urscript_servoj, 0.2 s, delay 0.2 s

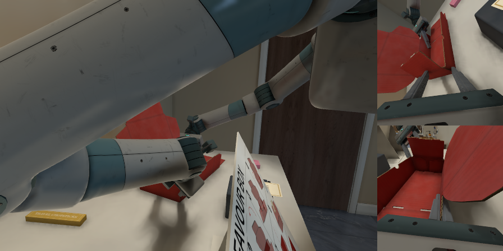R joints 48 34 -72 58 133 -65 79, 612 -128 19, -12 88 -47, 99 10 -6, 3. L joints 50 48 -105 130 -14 -48 23, 457 71 70, 57 -57 -59, -77 -13 -63, 74. Torso joints 815. Base. Camera 55 575 393, 55 -80 -23, -82 -57 2
servoj([0.8353, 0.5915, -1.2568, 1.0145, 2.3160, -1.1361, 1.3786]) # right
rq_move(250) # right
servoj([0.8717, 0.8426, -1.8364, 2.2751, -0.2407, -0.8455, 0.4038]) # left
rq_move(107) # left
set_torso([0.815])
set_base([0.000, 0.000, 0.0000])

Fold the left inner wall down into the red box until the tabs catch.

servoj([0.8224, 0.5785, -1.2562, 0.9851, 2.3156, -1.1415, 1.3520]) # right
rq_move(255) # right
servoj([1.1552, 0.6674, -1.9934, 2.3482, 0.1315, -1.1160, 0.0517]) # left
rq_move(108) # left
set_torso([0.813])
set_base([0.000, 0.000, -0.0003])
